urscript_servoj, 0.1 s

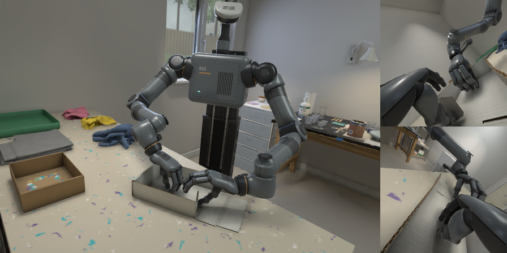R joints 34 34 -46 96 73 -59 -40, 530 -10 21, 3 10 -100, 10 99 10, 15, tips 16 31 124, 25 62 124, 6 63 124, -14 63 121. L joints 16 35 -20 85 122 -49 -86, 579 97 55, 30 -68 -67, -26 62 -74, 63, tips 16 -8 123, 27 -87 125, 6 -87 125, -16 -88 121. Torso joints 693. Base. Camera 1173 293 482, -89 -34 -31, -38 92 7
servoj([0.5910, 0.5970, -0.8017, 1.6727, 1.2825, -1.0282, -0.7062]) # right
rq_move(216) # right
set_thumb([0.016, 0.031, 0.124]) # right
set_index([0.025, 0.062, 0.124]) # right
set_middle([0.006, 0.063, 0.124]) # right
set_ring([-0.014, 0.063, 0.121]) # right
servoj([0.2861, 0.6175, -0.3427, 1.4817, 2.1238, -0.8596, -1.4990]) # left
rq_move(89) # left
set_thumb([0.016, -0.008, 0.123]) # left
set_index([0.027, -0.087, 0.125]) # left
set_middle([0.006, -0.087, 0.125]) # left
set_ring([-0.016, -0.088, 0.121]) # left
set_torso([0.693])
set_base([0.000, 0.000, 0.0000])

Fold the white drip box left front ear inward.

servoj([0.5773, 0.5863, -0.8081, 1.6316, 1.2984, -1.0141, -0.7470]) # right
rq_move(167) # right
set_thumb([0.015, 0.013, 0.126]) # right
set_index([0.025, 0.063, 0.124]) # right
servoj([0.2602, 0.6964, -0.3007, 1.4852, 2.1497, -0.9113, -1.4762]) # left
rq_move(80) # left
set_thumb([0.017, -0.005, 0.124]) # left
set_index([0.027, -0.089, 0.125]) # left
set_middle([0.006, -0.089, 0.125]) # left
set_torso([0.691])
set_base([0.000, 0.000, 0.0004])
